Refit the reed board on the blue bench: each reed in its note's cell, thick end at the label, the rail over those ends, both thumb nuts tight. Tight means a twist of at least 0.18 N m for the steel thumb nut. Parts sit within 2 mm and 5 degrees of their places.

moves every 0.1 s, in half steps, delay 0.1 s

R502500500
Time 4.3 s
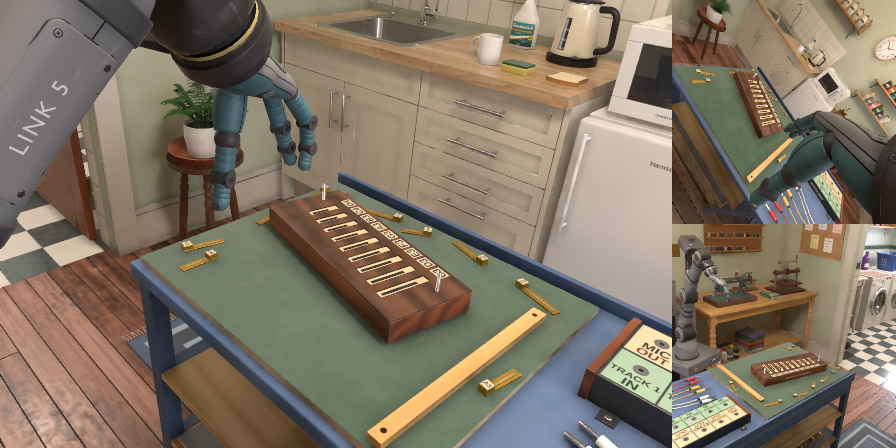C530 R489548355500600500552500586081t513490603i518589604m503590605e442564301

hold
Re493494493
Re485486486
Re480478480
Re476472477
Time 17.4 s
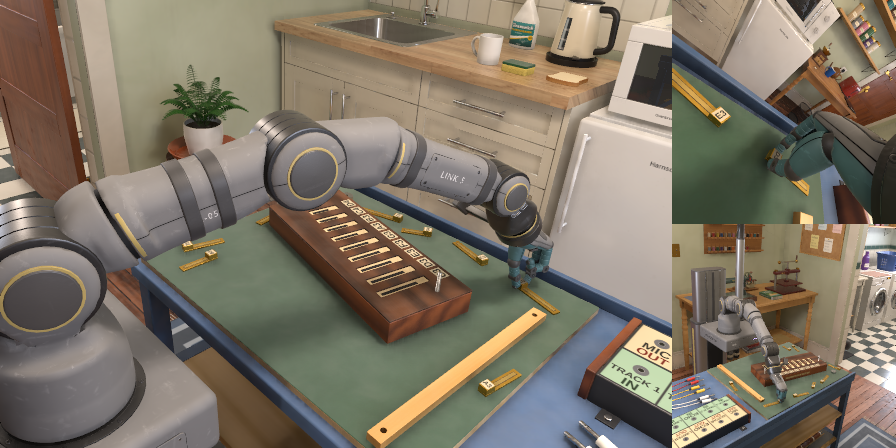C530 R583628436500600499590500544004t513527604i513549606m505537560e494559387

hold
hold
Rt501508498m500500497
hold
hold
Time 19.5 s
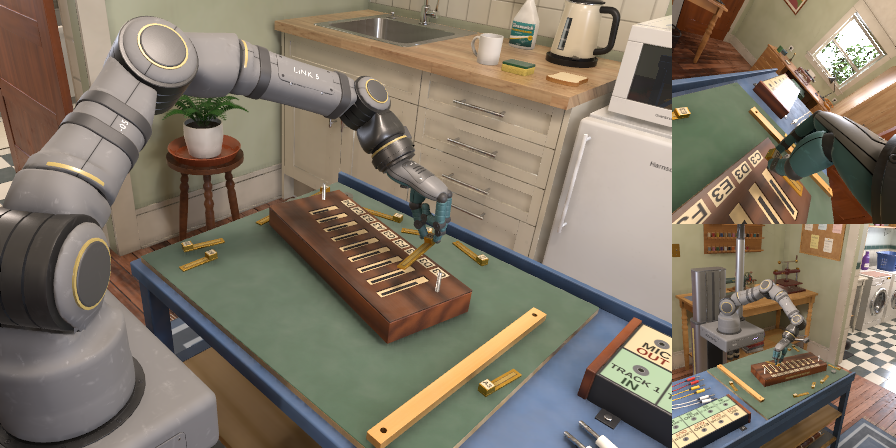C530 R540607431514598486562481424004t513527605i513549606m505537555e451546415

R484540498498516500500
hold
hold
hold
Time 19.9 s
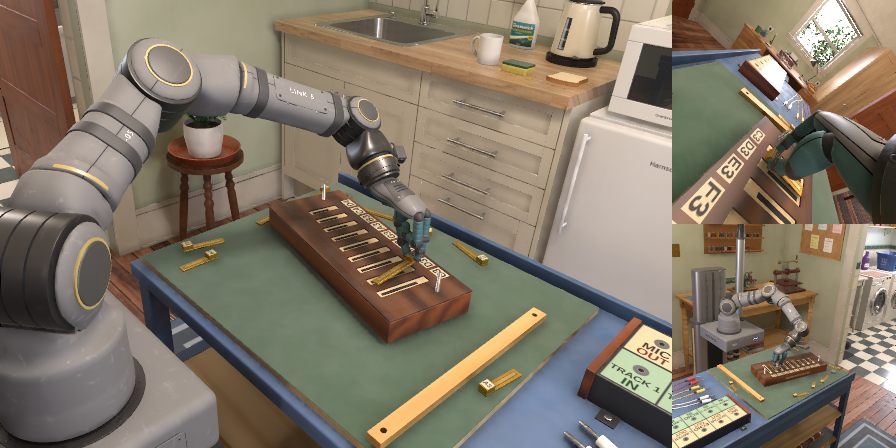C530 R536613431513598483554479418004t513527605i513549606m505537555e452550416

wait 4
R502498498
hold
hold
R502506498495502506500
R502514498493506511500
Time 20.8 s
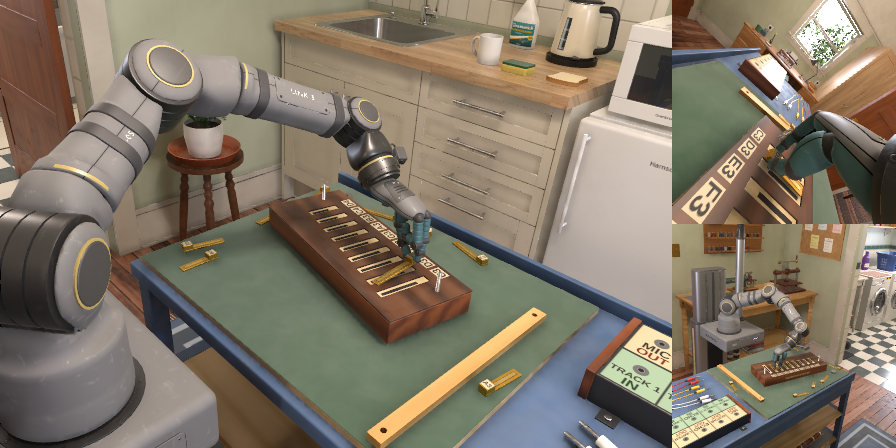C530 R536613430512598483554479418004t513527605i513549606m505537555e452550416

R502516500493512511500
R500512500495518508500
R498506502498520504500
R496504502500518504500
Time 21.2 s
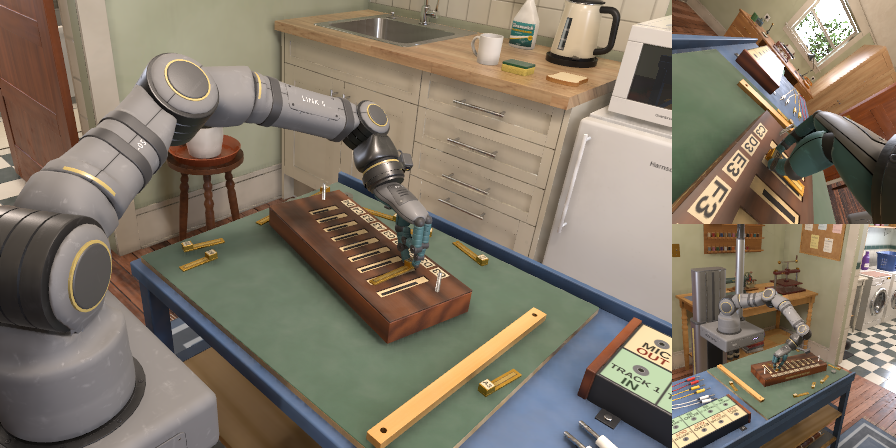C530 R536616431506598479548479415004t513527605i513549606m505537555e457555417

R496502500502514504500
R496502498503506506500
R498502498505500509500
R502502496509496513500
